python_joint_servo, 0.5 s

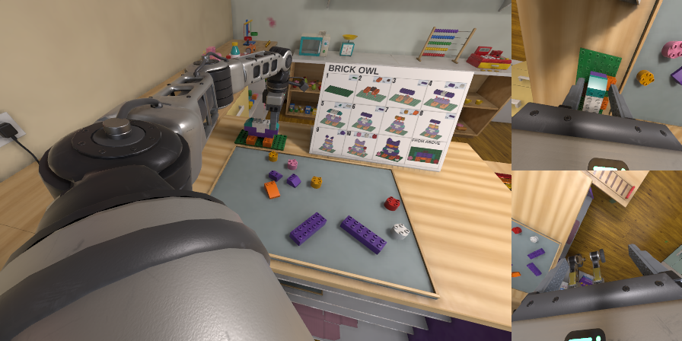R joints 132 32 -117 72 -57 98 -146, 496 -220 339, 0 0 -100, 0 -100 0, 110. L joints 80 61 -78 39 85 -88 -66, 466 603 83, 0 0 -100, -69 -72 0, 45. Torso joints 336. Base. Head 60 43. Camera 81 72 455, 36 63 -68, 87 -50 0
right.servo_j([2.296, 0.563, -2.046, 1.265, -0.989, 1.712, -2.544])
right.gripper.move(0.110)
left.servo_j([1.389, 1.072, -1.368, 0.687, 1.482, -1.531, -1.159])
left.gripper.move(0.045)
torso.move(0.336)
base.move(0.000, 0.000, 0.000)
head.move(1.049, 0.750)

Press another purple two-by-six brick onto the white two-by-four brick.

right.servo_j([2.296, 0.564, -2.047, 1.267, -0.990, 1.712, -2.544])
left.servo_j([1.437, 1.097, -1.357, 0.750, 1.459, -1.591, -1.120])
left.gripper.move(0.044)
